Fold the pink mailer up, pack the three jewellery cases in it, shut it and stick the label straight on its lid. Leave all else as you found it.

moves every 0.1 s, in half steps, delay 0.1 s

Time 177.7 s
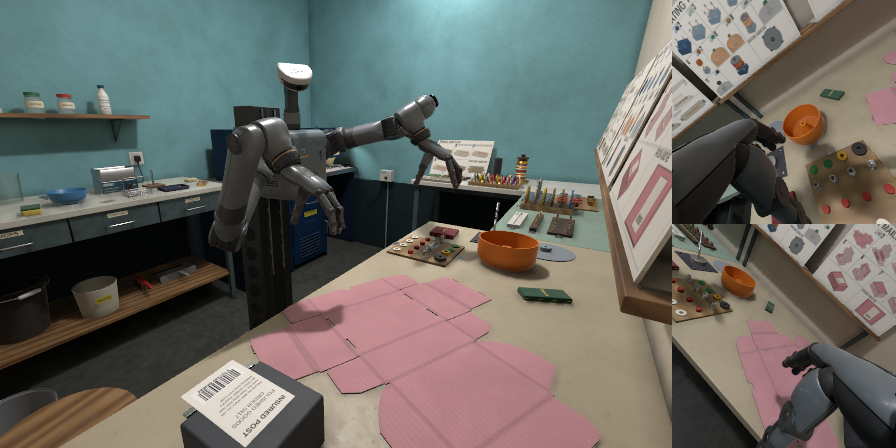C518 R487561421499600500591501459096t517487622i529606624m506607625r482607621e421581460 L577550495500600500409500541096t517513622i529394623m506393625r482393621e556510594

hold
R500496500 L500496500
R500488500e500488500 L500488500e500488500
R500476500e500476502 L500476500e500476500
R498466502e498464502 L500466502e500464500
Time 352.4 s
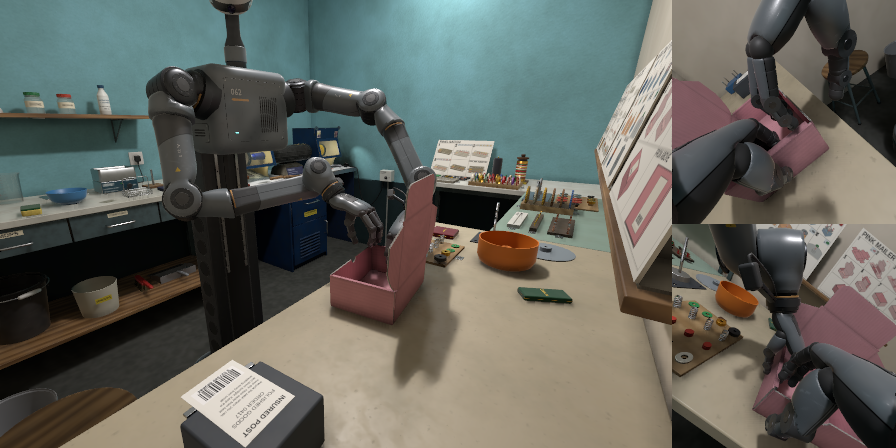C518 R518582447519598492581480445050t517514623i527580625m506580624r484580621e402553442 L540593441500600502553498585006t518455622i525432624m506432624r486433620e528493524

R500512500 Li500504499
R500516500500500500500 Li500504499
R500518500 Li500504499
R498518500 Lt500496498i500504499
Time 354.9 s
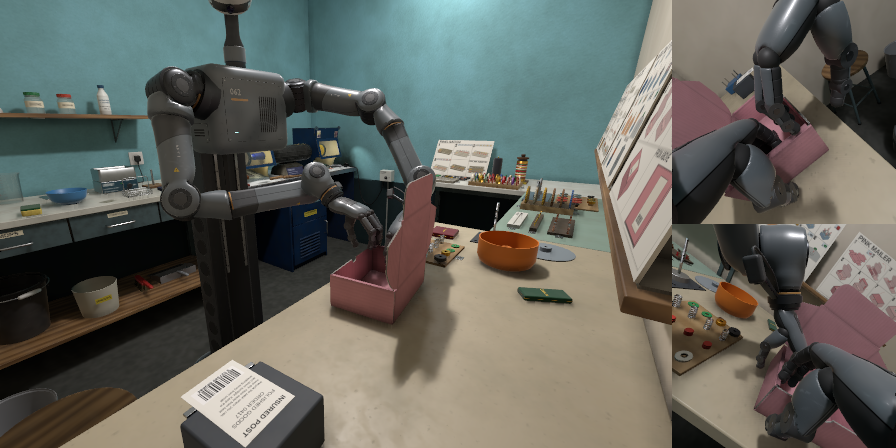C518 R518583447522597490580477445050t517514623i527580625m506580624r484580621e401553442 L539593441501600502553498585031t516476623i526429625m506429624r485429621e528493524

R500526498
Re504498494
hold
hold
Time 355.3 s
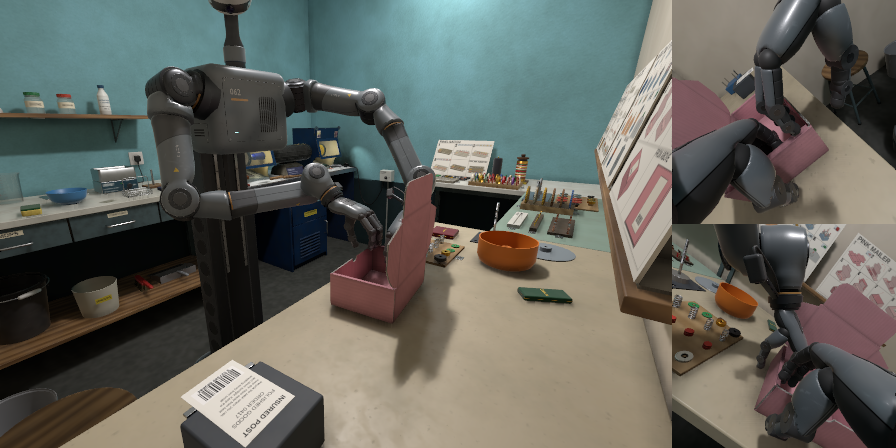C518 R518584448523597490580476445050t517514623i527580625m506580624r484580621e401553442 L539593441501600502553498585031t516477623i526429625m506429624r485429621e528493524

hold
Ri500497501
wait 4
L506506496
L506506494
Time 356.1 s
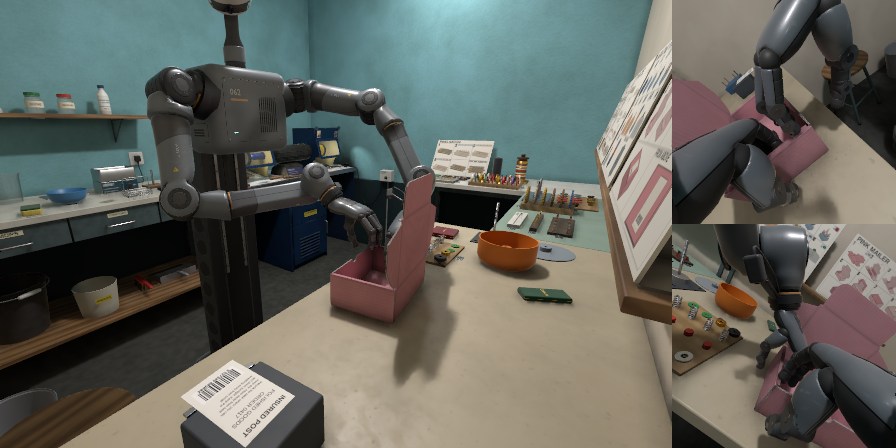C518 R518583447523597490580476445050t517514623i527580625m506580624r484580621e401553442 L539593441501600502553498585031t516477623i526429625m506429624r485429621e528493524

L504504496
Ri500497500
hold
R500524498
R500514498
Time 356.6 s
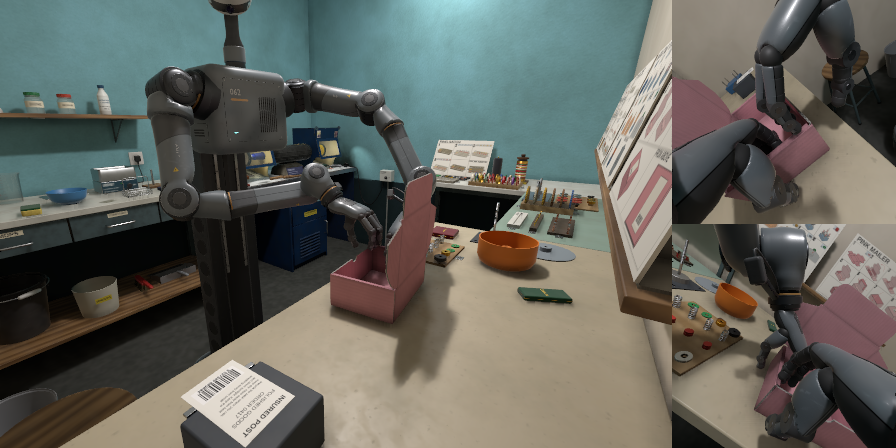C518 R518584447523597490580476445050t517514623i527580625m506580624r484580621e401553441 L540593441501600502553498585031t516477623i526429625m506429624r485429621e528494524

R500500498
R500488498
R500476500
R500466502i500500499
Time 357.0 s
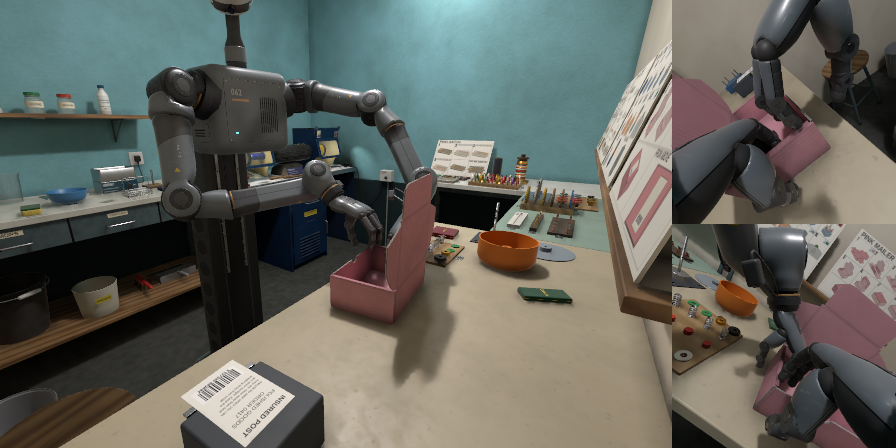C518 R518582447520598491581479445049t517514623i526578625m506580624r484580621e402553441 L540594441500600502553498585031t516477623i526429625m506429624r485429621e528494524

R498466502i500502499
R498478500i500503500
hold
hold
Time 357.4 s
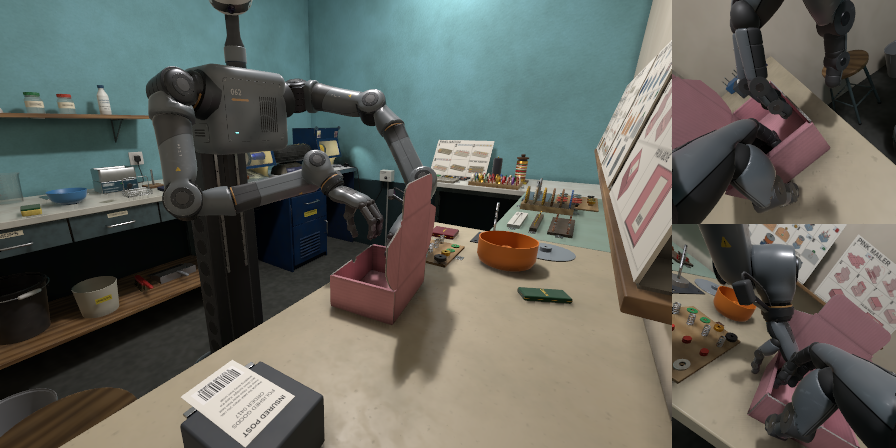C518 R517576447519598491581479445050t517514623i527580625m506580624r484580621e403553441 L540593441500600502553498585031t516477623i526429625m506429624r485429621e528494524

R500500500
R498498500500498500500 Lt500503500i500498500m500498500r500498500
R486480477500488502500 L498492498i500497500r500497500
R470460446498474504500e464478439 L495484492
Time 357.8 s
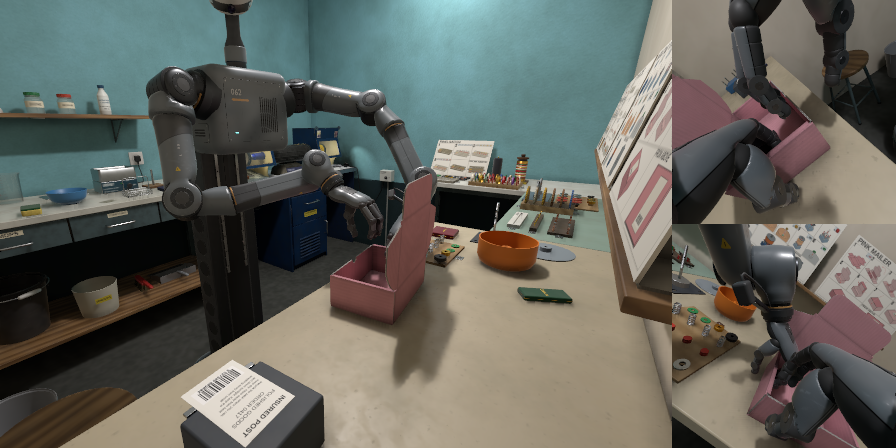C518 R517576447519598492582480446050t517514623i527580625m506580624r484580621e403553441 L540593441500600502553498585033t516478623i526429625m506428624r485428621e528494524

R461450429498468506500e453466424 L495470490i500499500r500499500
R458452421498468506500e449458426 L495458492
R460458417498470502500 L498448496
R462464415498474502500 L500444502
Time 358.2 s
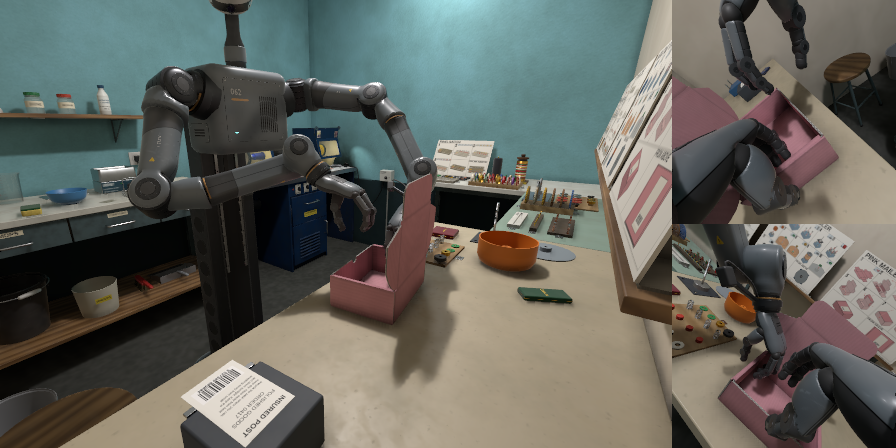C518 R509565431517598494593482467050t517514623i527580625m506580624r484580621e394546427 L539586439501600502553498585036t516479623i526427625m506427624r485426621e528489524

R462468413500478502500e472470468 L501436510500494502500e509440519
R464472409500480500500e448442448 L501432516500484502500e510430531
R462474409500480498500e444420436 L502436526498476500500e511432545
R462472409500480500500e455426453 L502444530498472500500
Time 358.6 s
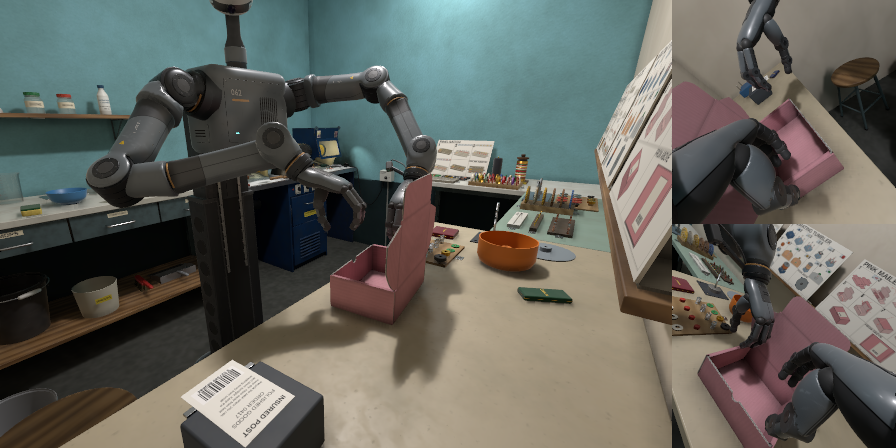C518 R500559411517598496597482484050t517514623i527580625m506580624r484580621e382535415 L540571441500600501546499589036t516479623i526427625m506427624r485427621e530476528

R476482442500488500500e474456476 L500466524500480502500
R493492479500496500500e491484491 L501488508500492500500
L502502502500498500500
L502502500
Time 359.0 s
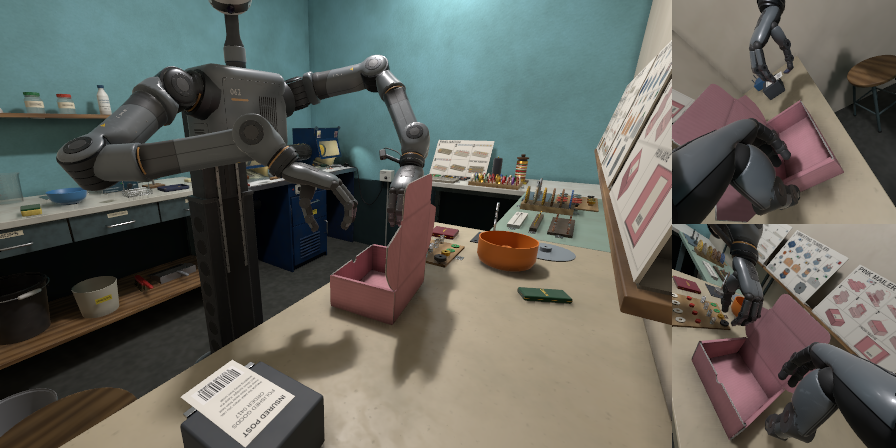C518 R496555401518598498598482492050t517514623i527580625m506580624r484580621e375525408 L540565445500600500534500594036t516479623i526427625m506427624r485427621e531467536

R500500500
hold
hold
R498500502 L496498502
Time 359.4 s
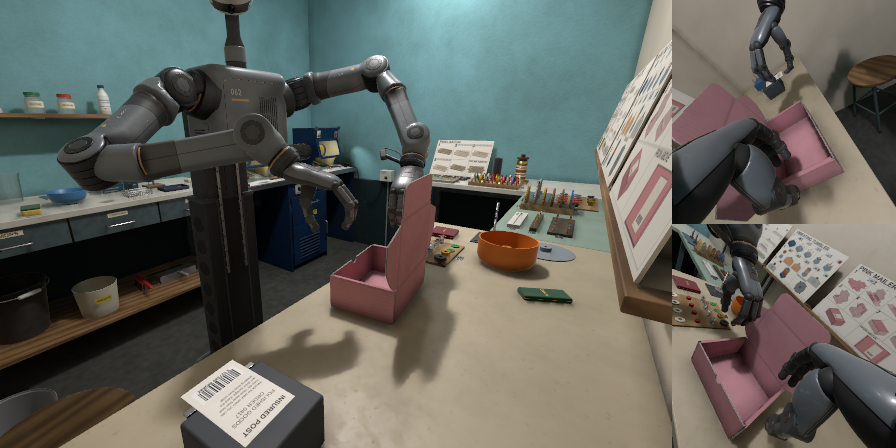C518 R496555401518598498598482491050t517514623i527580625m506580624r484580621e376525408 L540565445500600500534500594036t516479623i526427625m506427624r485427621e531467536

R498500500 L496498502
hold
hold
L501498508500498498500t501501500m500499500
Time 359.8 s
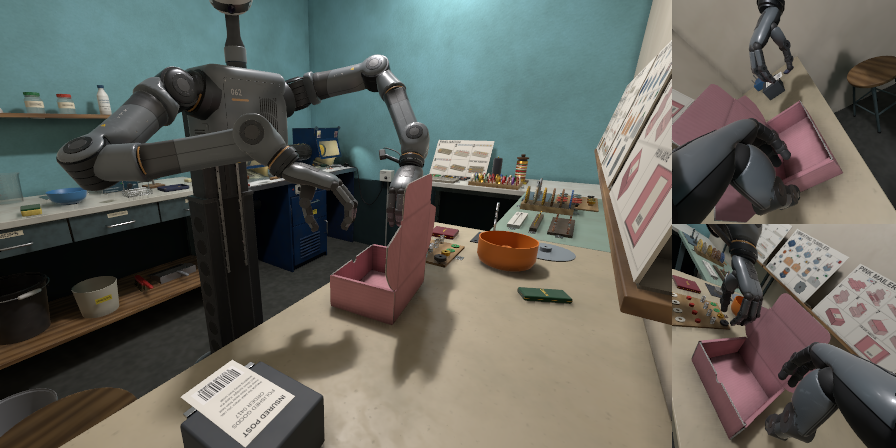C518 R496555401518598498598482491050t517514623i527580625m506580624r484580621e375525408 L539565445500600500534500594036t516479623i526427625m506427624r485427621e531467536

L509500545492488493500t501507500i501494500m500494500r499494500
L514502583485476489500t500512500i501488500m500488500r499488500
L513500603481472487500t500516500i502484500m500484500r499486500
L512498605479472486500t500518500i502483500m500482500r498483500
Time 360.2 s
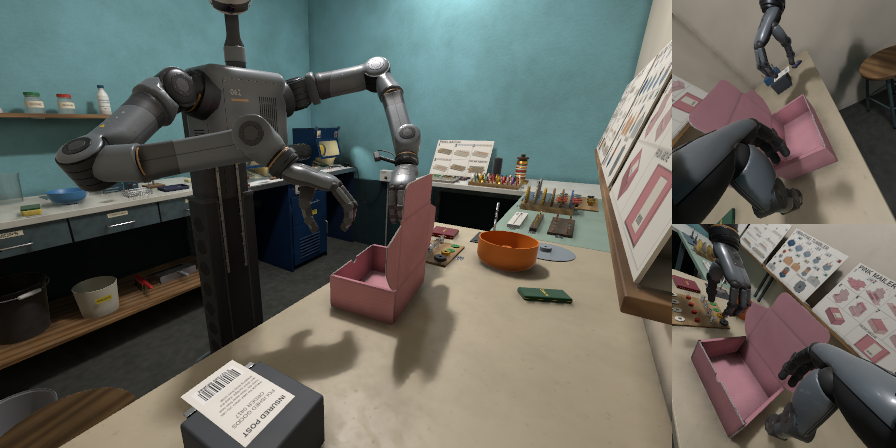C518 R496556400518598498598482491050t517514623i527580625m506580624r484580621e375525408 L541565457506600493523505597052t517487623i527419625m506419625r484419621e533466549

L513500597481474487500t500517500i502483500m500482500r499485500
L514502589483474487500t500517499i501486500m500483500r498482500
L511502575485478489500t500512498r499488500
L510502561489482491500i501495499
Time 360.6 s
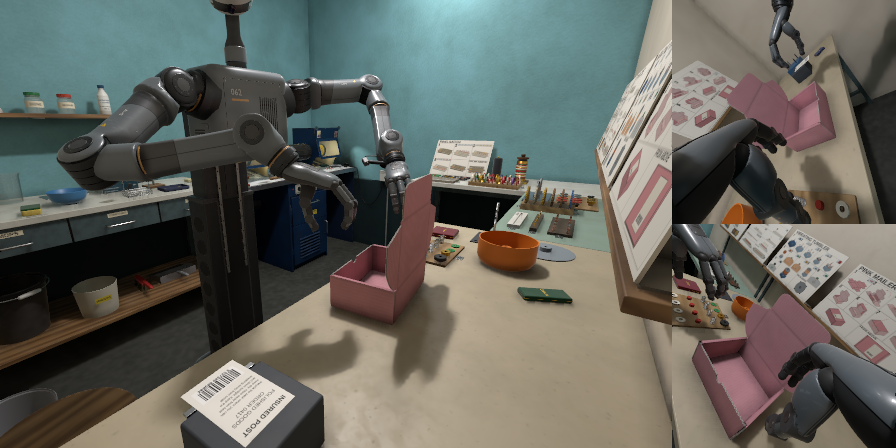C518 R496555401518598498598482491050t517514623i527580625m506580624r484580621e375525408 L545565478519596482504518598095t517508623i529397625m506397625r482398622e529475581

L510504553491486491500r500498499
L509504549490486493500m500499500
R500500500 L506502532r500499500
L501502510498498500500r500499500
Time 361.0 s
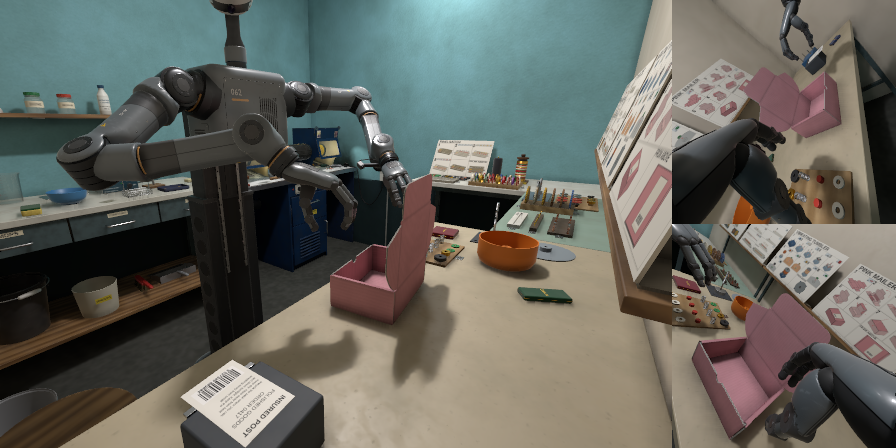C518 R496555401518598498598482491050t517514623i527580625m506580624r484580621e375525408 L547565489527594478494525597096t517513622i529394624m506393625r482394621e519483598

hold
hold
hold
hold
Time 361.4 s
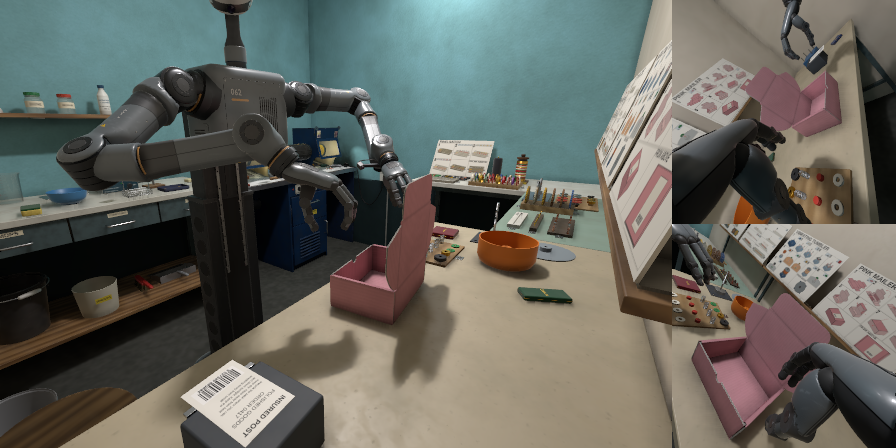C518 R496555401518598498598482491050t517514623i527580625m506580624r484580621e375525408 L547565489527594477494525597096t517513622i529394624m506393625r482393621e518484600

hold
hold
hold
L506496494498498498500
L517486485494494496500
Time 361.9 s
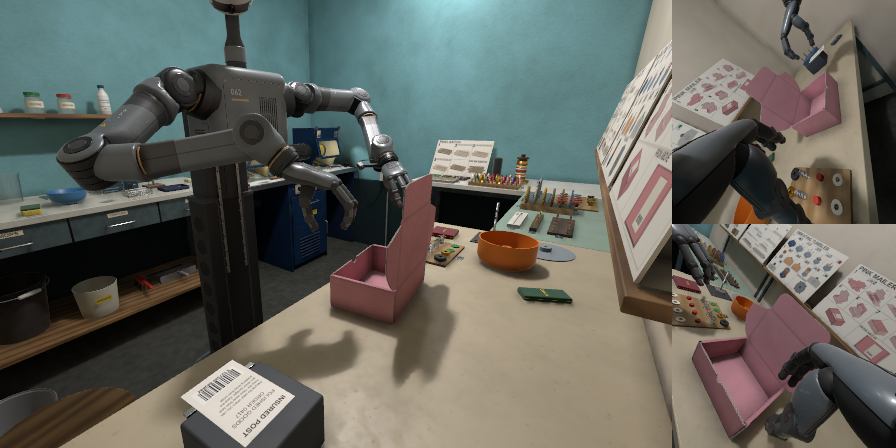C518 R496555401518598498598482491050t517514623i527580625m506580624r484580621e375525408 L547565489527594477494525597096t517513622i529394624m506393625r482393621e518484600

L530478476492492493500
L542470469491488491500e507520490
L555462466489484489500e505536490
L564458469487480489500e503544490
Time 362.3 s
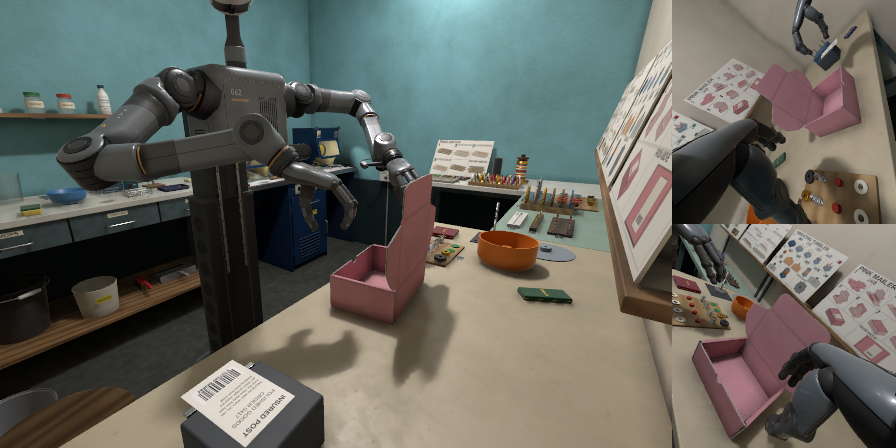C518 R496555401518598498598482491050t517514623i527580625m506580624r484580621e375525408 L554560484533591474489531594096t517513622i529394624m506393625r482393621e519487598

L576452475487474489500e501548490
L583454488489468491500e499552490
L590460506492464497500e492558493
L592470527494460504500e486564495
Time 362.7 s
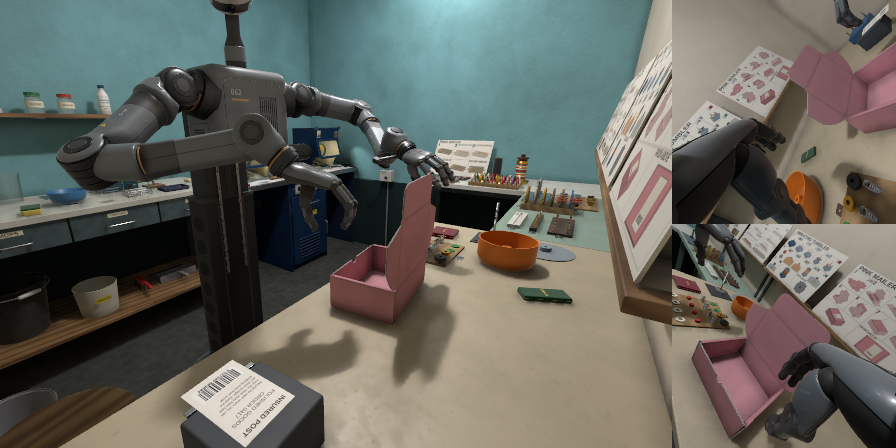C518 R496555401518598498598482491050t517514623i527580625m506580624r484580621e375525408 L570550479544586473474541588096t517513622i529394624m506393625r482393621e520497596

L589484550497458508500e480566497
L579500570501460516500e476566498
L568516587504462524500e470564500
L551530600504466528500e466562502
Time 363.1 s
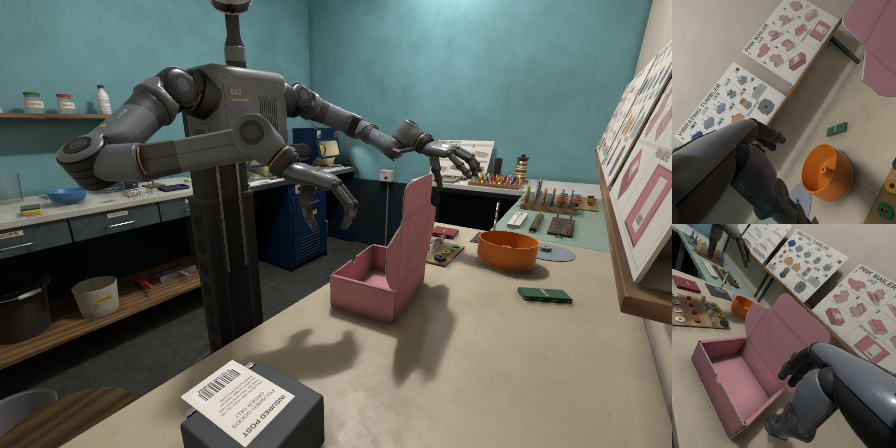C518 R496555401518598498598482491050t517514623i527580625m506580624r484580621e375525408 L590547489544589484447539575096t517513622i529394624m506393625r482393621e516510595

L532542607504472532500e462558505
L516552607503476536500e460554503
L503552600501482536500e462546503
L491550592500488532500e464538505
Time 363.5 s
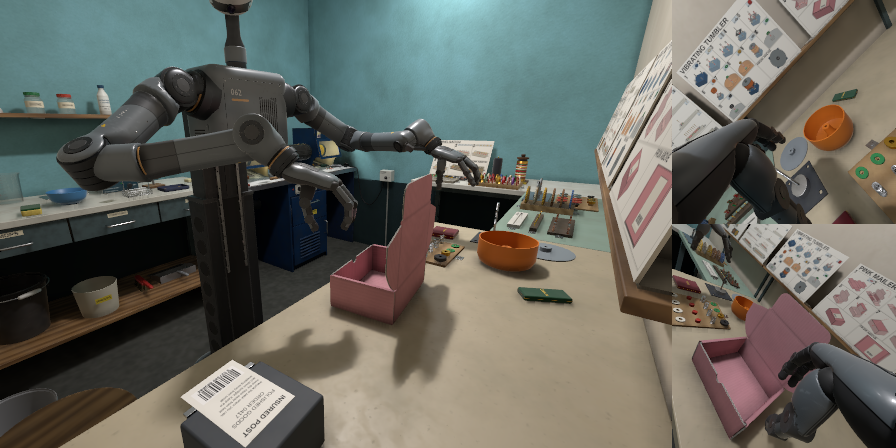C518 R496555401518598498598482491050t517514623i527580625m506580624r484580621e375525408 L597556511523597494424522561096t517513622i529394624m506393625r482393621e508522596

L484544581498492530500e466532506
L481536567496494526500e470526504
L482526551497496518500e476518504
L485518535499498512500e484512503
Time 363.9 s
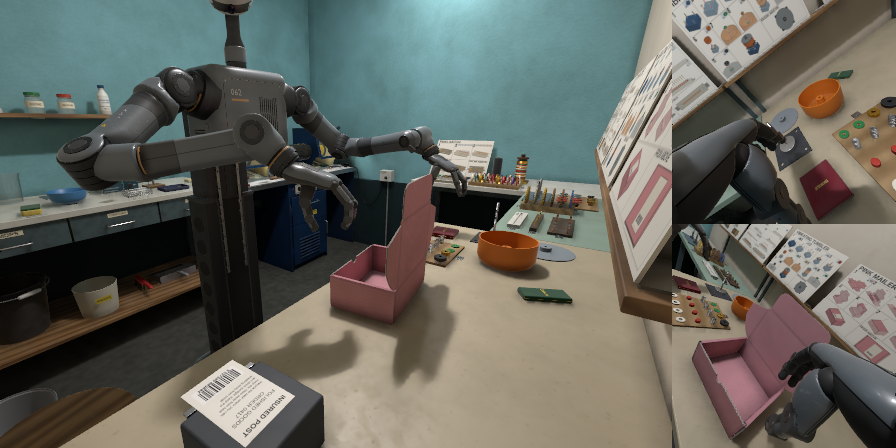C518 R496555401518598498598482491050t517514623i527580625m506580624r484580621e375525408 L593565529500600492417505556096t517513622i529394624m506393625r482393621e500530597

L493510518499500508500e492506501
L498502506
hold
hold
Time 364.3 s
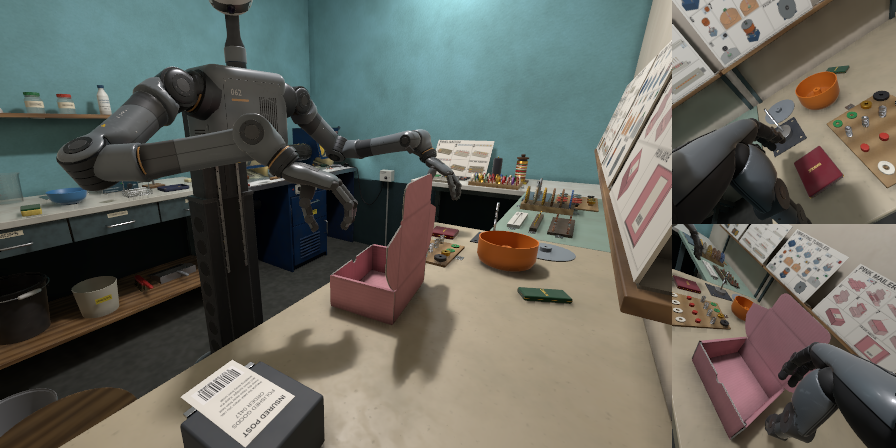C518 R496555401518598498598482491050t517514623i527580625m506580624r484580621e375525408 L591568534494599491417500555096t517513622i529394624m506393625r482393621e498531598

hold
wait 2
L502500498
hold
L500500500
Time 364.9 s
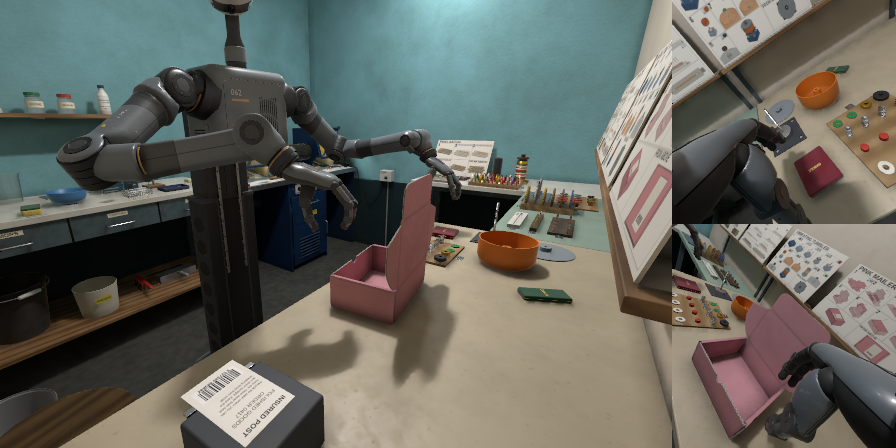C518 R496555401518598498598482491050t517514623i527580625m506580624r484580621e375525408 L591568534494599491417500555096t517513622i529394624m506393625r482393621e498531598

hold
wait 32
L503530482
L509560465500498500500
L511570457
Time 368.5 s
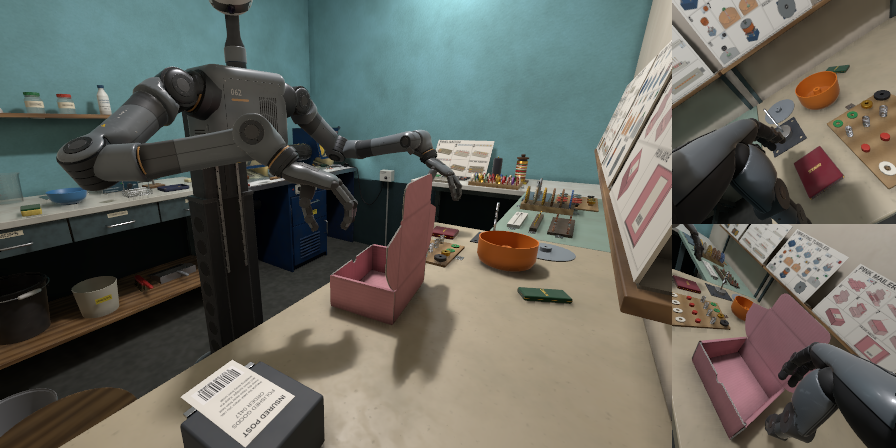C518 R496555401518598498598482491050t517514623i527580625m506580624r484580621e375525408 L592570533494599491417500555096t517513622i529394624m506393625r482393621e498532596

L511570457
L509568463
L506562468
L504554478
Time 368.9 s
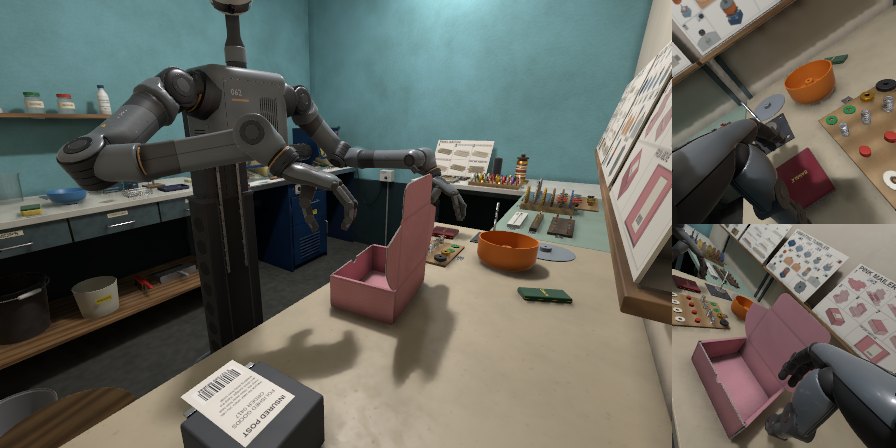C518 R496555401517598498598482491050t517514623i527580625m506580624r484580621e375525408 L594586524494599491416499555096t517513622i529394624m506393625r482393621e500537588

L501546488
L500540498
L498536500
L500520500
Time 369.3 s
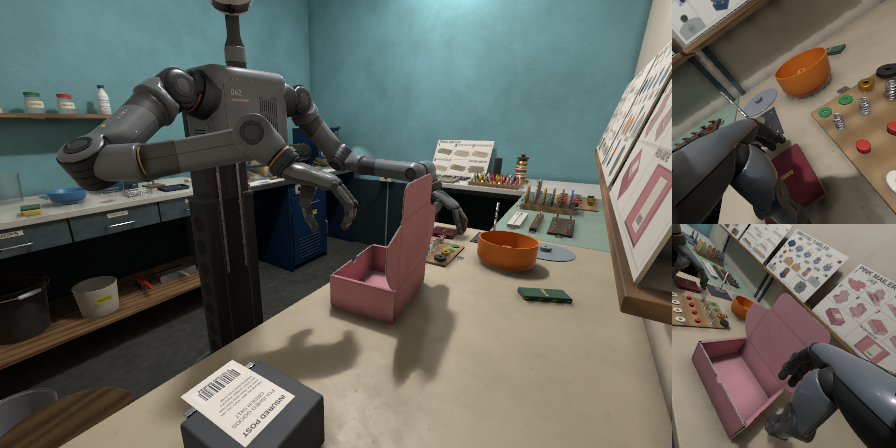C518 R496555401518598498598482491050t517514623i527580625m506580624r484580621e375525408 L595597520494599492416500555096t517513622i529394624m506393625r482393621e500540583

L500506500500498500500
hold
hold
hold
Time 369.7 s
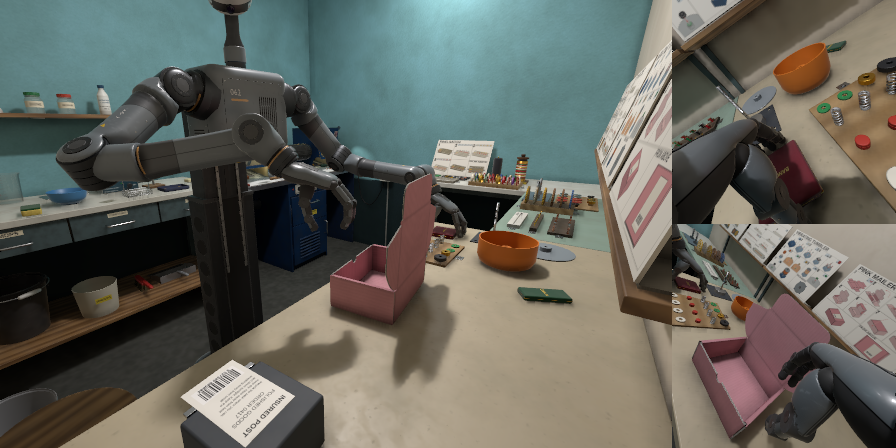C518 R496555401518598498598482491050t517514623i527580625m506580624r484580621e375525408 L595599520495599491416501554096t517513622i529394624m506393625r482393621e500540582

Lt500497501i500502501r500501500
Lt500487502i499510501m500506500r501506500
Lt500482502i499515501m500512500r501512500
Lt500485501i499511500r501512500
Lt500501500i500499500m500513501r501512500
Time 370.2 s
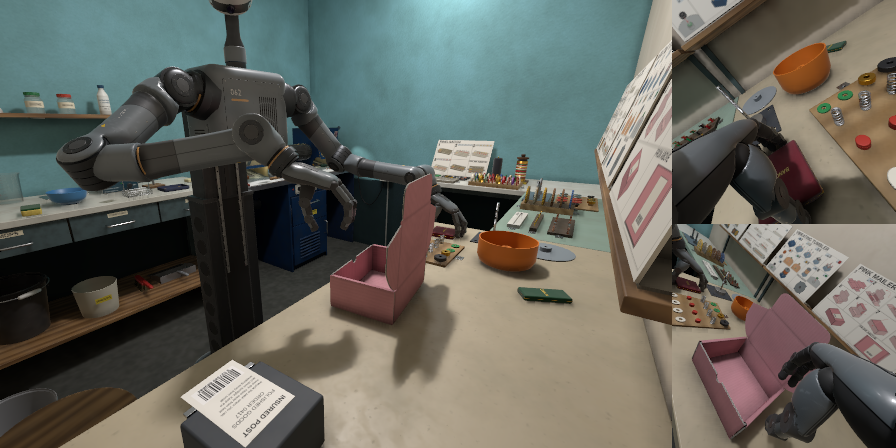C518 R496555401518598498598482491050t517514623i527580625m506580624r484580621e375525408 L595599520495599491416501554087t517503624i528404625m506396624r483399621e500540582

Li500498500m500513500r500500501
Lt500493501i500505501m500501501r500501500
Lt500484501i499510501m500500501r500501500
Lt501477501i499513501m500501501r500501500
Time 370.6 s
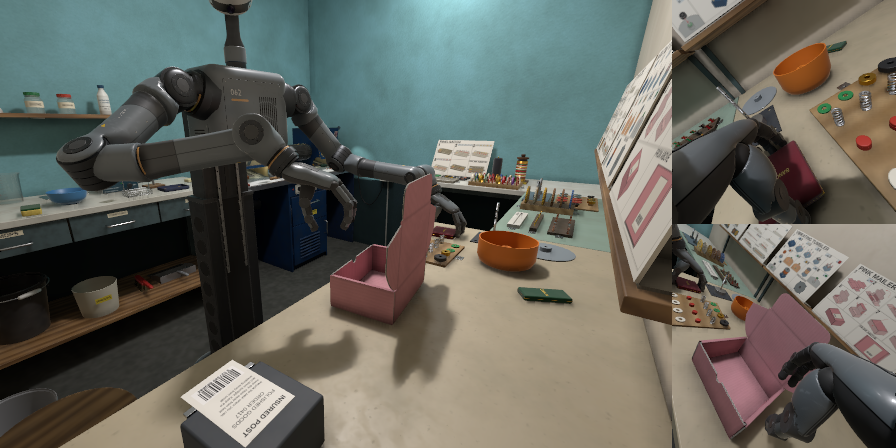C518 R496555401518598498598482491050t517514623i527580625m506580624r484580621e375525408 L595599520495599491416501554084t517504623i528404625m506405624r483405621e500540582

Lt501477500i499513500m500504500r500503500
Lt501479500i499513501m500505500
hold
Lr500504500
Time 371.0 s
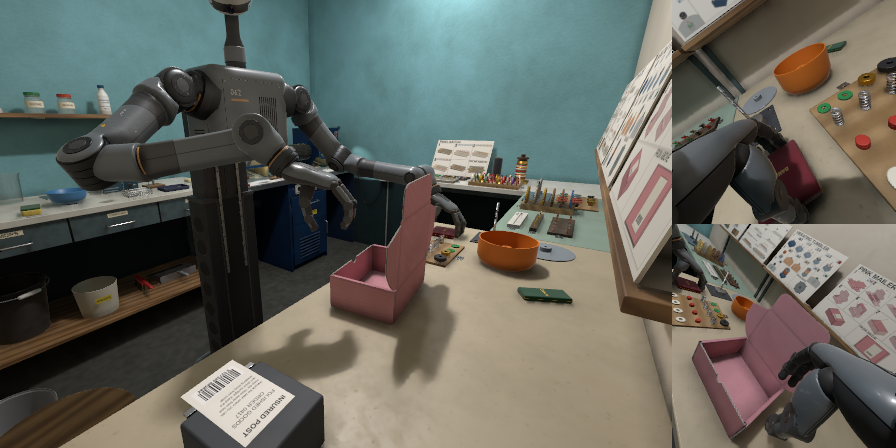C518 R496555401518598498598482491050t517514623i527580625m506580624r484580621e375525408 L595599520495599491416501554080t516501623i528405624m506404624r483405621e500540582

hold
hold
L500478502
L500450502
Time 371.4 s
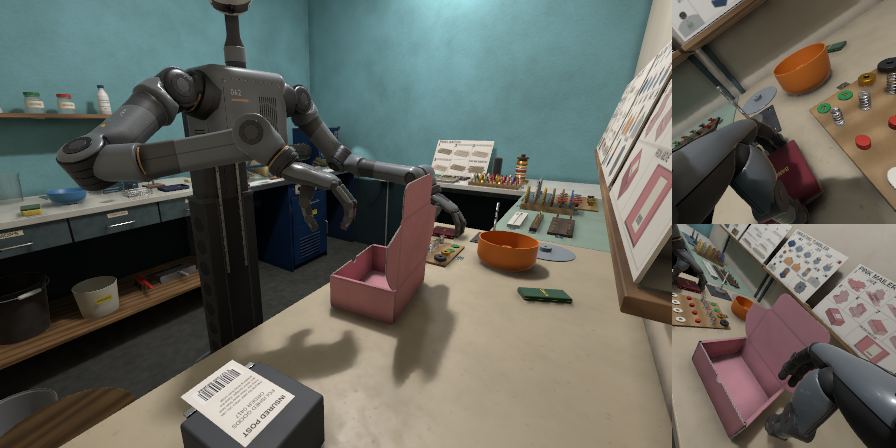C518 R496555401518598498598482491050t517514623i527580625m506580624r484580621e375525408 L595599520495599491416501554080t516501623i528405625m506405624r483405621e500540582

L502422500
L496410502500502500500
L484404501500506500500
L468408500500512500500
